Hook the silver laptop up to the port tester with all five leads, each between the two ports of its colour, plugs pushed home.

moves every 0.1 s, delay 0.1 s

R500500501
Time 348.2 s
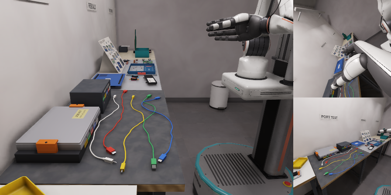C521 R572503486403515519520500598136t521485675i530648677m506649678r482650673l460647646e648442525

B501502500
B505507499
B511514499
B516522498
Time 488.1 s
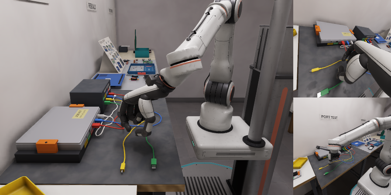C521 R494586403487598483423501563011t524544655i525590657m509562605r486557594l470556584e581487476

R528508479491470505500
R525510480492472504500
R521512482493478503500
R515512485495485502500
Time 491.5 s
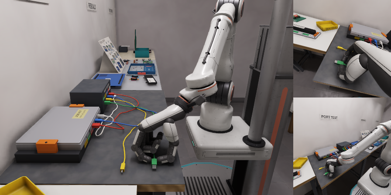C521 R509601385495593463401500513003t525549655i526583657m509562605r486557594l469555584e587486485

R500496501t500503498i500496497m500500498r500500499l501500499
R499492501t500508496i501492495m500499495r500500496l501501496
R495483504500504500500t500506497i501494497
R491477508500510500500m500500495r500500496l501501496
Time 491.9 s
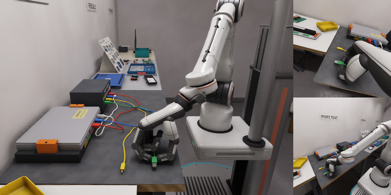C521 R509599385495593463401500513001t525549654i526582656m509562602r486557591l470556582e588486486

R487477511500518500500t501505498i501494498m500500495r500500496l501501497
R485481513500525500500t501507498i501493497r500500496l501501497
R483485514501529501500t501508497i501491496m500500496r500501496l500501497
R482488515501529501500t501509496i502490495m500500496r500501496l500501497
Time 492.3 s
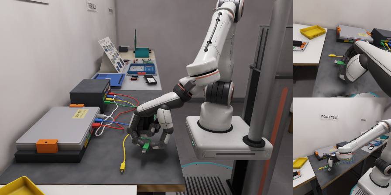C521 R502589390484593466409500542001t525550654i526581656m509562596r486557586l470557578e588486486

R480491515501529500500t501511496i502489495m500500496r500501496l500501497
R479493516501529500500t501512495i502488494m500500496r500501496l500501497
R479495516501529501500m500501497l500501497
R478496516501530501500t501513495i502487494r499502498
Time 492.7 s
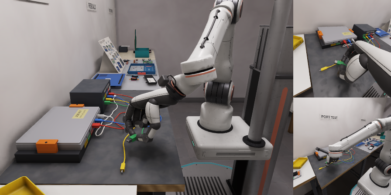C521 R493586397471593476435499576001t525550654i526581656m509562591r486558581l469559574e582487475

R477497516501530500500m500502498
R476499516501529500500
R476500517502529501500r500502499
R474502518502529501500
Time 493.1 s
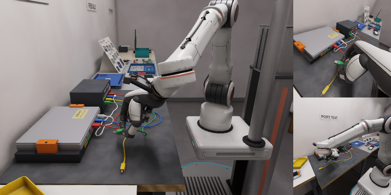C521 R483585404464593492474498596001t525550654i526581657m509564589r486560580l469559572e573490462

R471505519501527501500
R469509519500523501500
R472511516500514501500
R479512512
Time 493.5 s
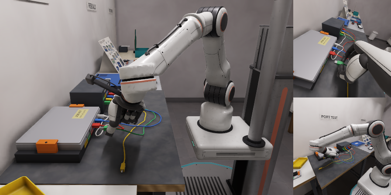C521 R470587412463593507510497599001t525550654i526581657m509564589r486561580l469559572e560498451

R488509507
R495505503
Rt501511495i502489494
R500499500500500500500t501507497i502492496
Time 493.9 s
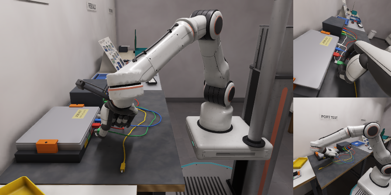C521 R465591414463593507512497599001t525550654i526581657m509564589r486561580l469559572e555500450

Rt500505498i501494497
hold
hold
R501499501t501506498
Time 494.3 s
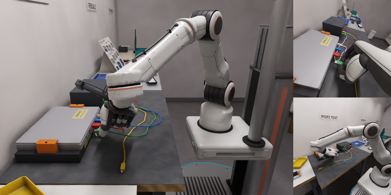C521 R465591414463593508512497599002t524549654i526581657m509564589r486561580l469559572e555501449

R502499501
hold
hold
hold
R499499501t501509496i502491495m500500501
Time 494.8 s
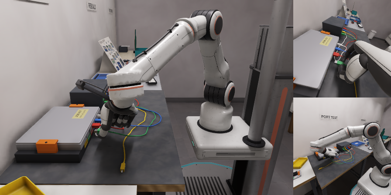C521 R466591414463593507512497599002t525549655i526581657m509564589r486561580l469559572e555500449

R498499502500500499500t501511495i502490494
R496499502499500498500i502489494
R494498502499500498500i502489495
R495498502499500498500m500500499
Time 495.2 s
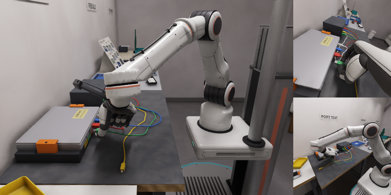C521 R464591414465593507512497599002t525550654i526581657m509564590r486561580l469559572e554501449

R497499501
R499499501
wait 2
R500499501
R499499501
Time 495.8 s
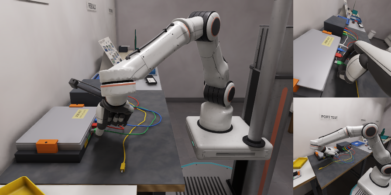C521 R463591415466594506512498599002t525549654i526581657m509564589r486561580l469559572e553501449

R498499501499500500500
R498499501
R499499502
R499499502
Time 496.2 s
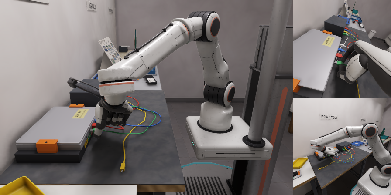C521 R462591415466594506512498599002t525549654i526581657m509564589r486561580l469559572e552502449

hold
R499499500
hold
R499499500
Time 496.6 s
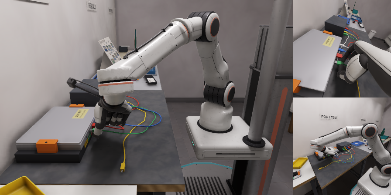C521 R461591415466594506512498599002t525549654i526581657m509564589r486561580l469559572e552502449

R499499501500500500500
R498499501501500500500
R498499501502500500500t501512495i502488494
Rt502515493i503486492
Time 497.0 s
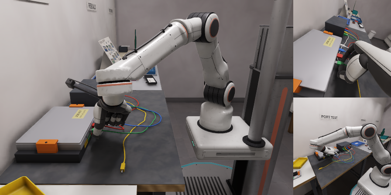C521 R461591415467594507512497599002t524550654i526581657m509564589r486561580l469559572e551502449

Rt502517493i503483491
Rt503519491i504481489
Rt503521490i504479488
Rt504523488i505477486
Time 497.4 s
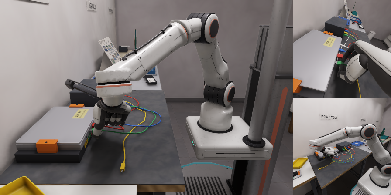C521 R461591415467594508512496599001t524550654i526581657m509564589r486561580l469559572e551503448

hold
R499500501
R498500501501499500500
R497500501502499500500
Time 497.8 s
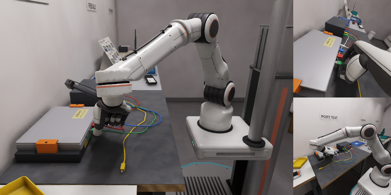C521 R461591415466594508512496599001t523550654i526581657m509564589r486561580l469559572e551503448

R497500501503500500500
R496500501503500500500
R495500501502500500500
R495500501502500500500
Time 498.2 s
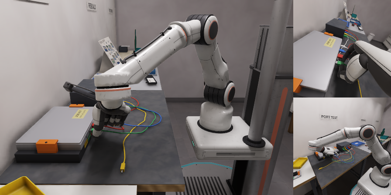C521 R460591415466594511511492599001t523550654i526581657m509564589r486561580l469559572e550504447

R494500501503499500500
R494500501503499500500
R493500502503499500500
R492500502
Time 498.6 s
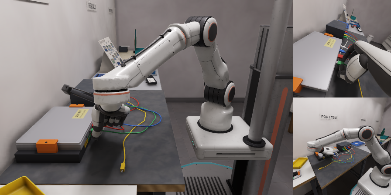C521 R460591415467593515512489599001t523551654i526581657m509564589r486561580l469559572e549506445

R491500502503499500500
R490501502
R490501502
R489501502
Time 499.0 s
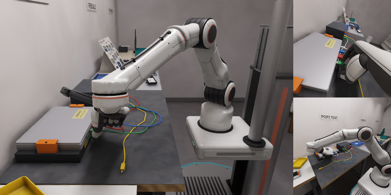C521 R459591415467593517512486598001t522551654i525582657m509564589r486561580l469559572e548507444

R488501502
R487501502
hold
hold
hold
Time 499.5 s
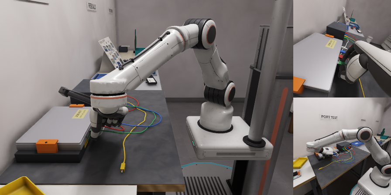C521 R458591415466593517512486598001t521551654i525582657m509564589r486561580l469559572e547508443

hold
hold
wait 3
R492501502
R491501502
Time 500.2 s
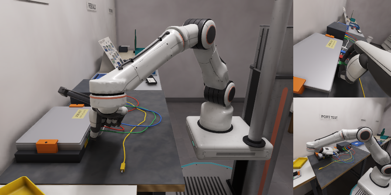C521 R458591415466593517512486598001t521551654i525582657m509564589r486561580l469559572e547508443

hold
R490501502
hold
R489502502
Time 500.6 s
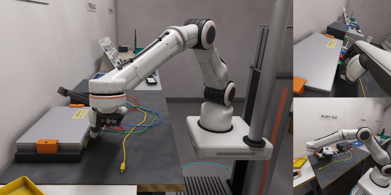C521 R457591415466593517512486598001t521551654i525582657m509564589r486561580l469559572e547508443

hold
hold
hold
hold
hold
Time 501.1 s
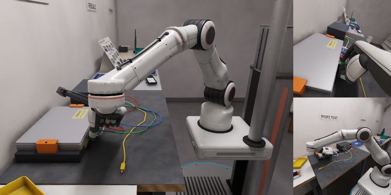C521 R457591415466592517512486598001t521551654i525582657m509564589r486561580l469559572e547508443

hold
hold
hold
hold
R492501502
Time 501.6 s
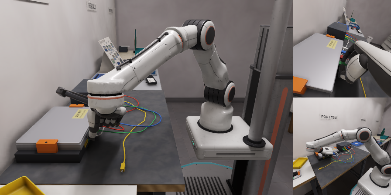C521 R456591415466593517512486598001t522551654i525582657m509564589r486561580l469559572e546508443

R491501502
R490502502
hold
R490501502
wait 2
R489502502
R488502501
R487501501
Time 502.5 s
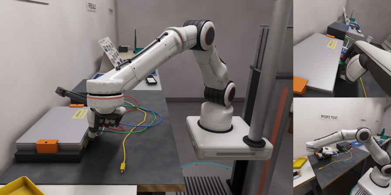C521 R456591415466593518513486598001t521551654i525582657m509564589r486561580l469559572e546509443

R487501501
R487501501
hold
hold
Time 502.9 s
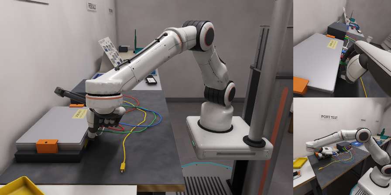C521 R456591415466593518513486598000t520551654i525582657m509564589r486561580l469559572e546509443

R487501501
R486501502
R486501502
R486501502
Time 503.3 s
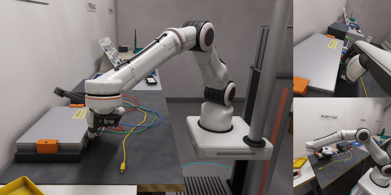C521 R455591415466592518513486598000t519551654i525582657m509564589r486561580l469559572e545509442

R486501502
hold
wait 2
R487502502501497501500
R487502502501497502500
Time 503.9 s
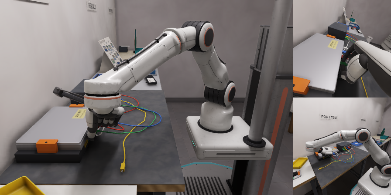C521 R455591414466593518513486598000t519551654i525582657m509564589r486561580l469559572e545510442

R487502502500497503500
R486503502500497503500
R486503502500497503500
R486503502500496503500
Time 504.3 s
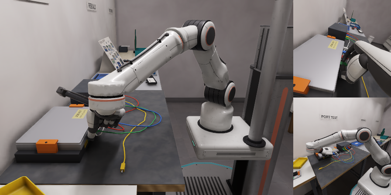C521 R455591414462591518512486598000t519551653i525582657m509564589r486561580l469559572e546509443

hold
hold
R493501502500499500500t507517492i504481489
R499499501500500500500t502506498i501493497
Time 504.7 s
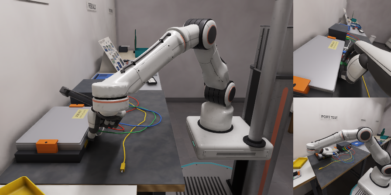C521 R454591414459590517511486598000t519551653i525582657m509564589r486561580l469559572e547508443

R500499501t500499500i500501500
R500499501t499499500
R502498501500499499500t500498500i500502500
R506498500499499498500t500498500i500502500
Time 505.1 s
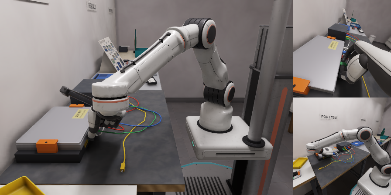C521 R455590415459590517512486598003t519550654i525583658m509564589r486561580l469559572e548507443

R514499500498498496500t500496500i499504500
R519500501496497494500t500497499
R516501502494498494500t500499500
R510502503494499495500t501501500i500502499m500499503r500499502l500499502
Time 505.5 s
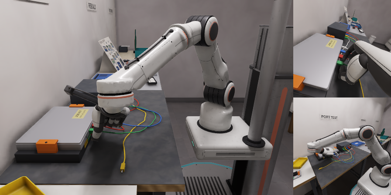C521 R460591414463592514508489599008t519546654i525587658m509564589r486561580l469559572e551504446

Rt503500501i500500499m500499508r500500505
Rt504500501m500499508r500499506l501497507
R501499500499500500500t504499501m499500509r500499504l501498505
Rm499500508r500496506l501497505
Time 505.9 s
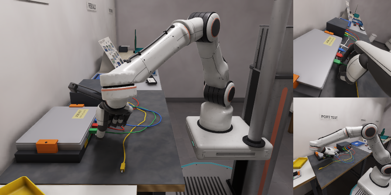C521 R462591414467594508507494600008t521546654i525588657m509563596r486561584l469557575e552502448

Rm500498506r500498506l501498504
Rt501503500i500497500m500499505r500498507l501500506
Rt501505500i501494500m500500503
hold
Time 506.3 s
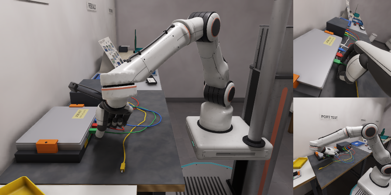C521 R462591414467594508507494600007t524546655i525588657m509561604r486557592l470554582e553502449

Rt500503500i501494499
Rt500502500i501494500
Rt500503500i500495500
Rt500503500i500495500
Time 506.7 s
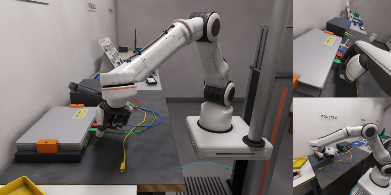C521 R462591414467594508507494600000t524551655i526580657m509562605r486557594l470556585e553502449

Rt500504500i500500499
Rt500504500i500500499
Rt500504500
Rt500500499
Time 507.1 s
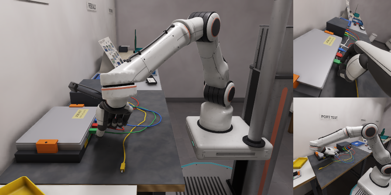C521 R462591414467594508507494600000t524555655i526579657m509562606r486557594l470556585e553502449

Rt501503498i501495498m500500498r500500498l500500499
Rt501505497i501493497m500499495r500500496l501500496
Ri501494498r500500496
Rt500503499i500497499m500500495r500500496l501501496
Rm500500495r500500496l500501496
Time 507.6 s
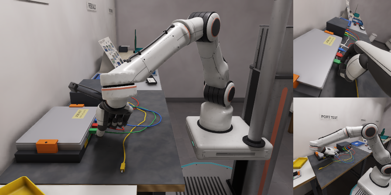C521 R462592414467594508507494600000t525556654i526577657m509561601r486557590l470556581e553502449

Ri500496498r500501496
Ri501496498m500501497l500501497
Rr499502498l500501499
hold
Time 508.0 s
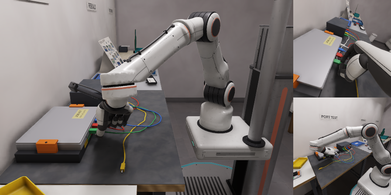C521 R462591414467594508507494600000t524556654i526578657m509562596r486558585l470557577e553502449

R500499501
R497499501r500501500
R494499501m500500501r500500501
R491498502501500500500l501499501
R490498502
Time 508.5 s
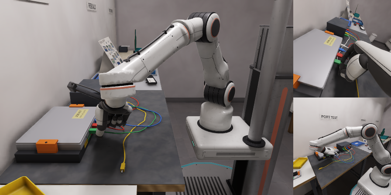C521 R462591414468594508507494600000t523557654i526578657m509562596r486558585l469558577e552502448

R488498502m500500501r500500501l501499501
R487499502m500500502r500500501l500500501
Rr500500501
hold
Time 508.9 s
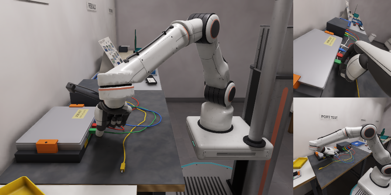C521 R462591414468594509508494599000t523557654i526578657m509562598r486558587l469557579e551503448

hold
R494499502500499500500t502501499i501496498m500500501r500500501l501500501
R500499501500500500500t502496500i500501499m500500503r500500503l501500502
R501499501t501491501i499507500l500500502
Rt501490501i499509500m499500503r500500503l500500502
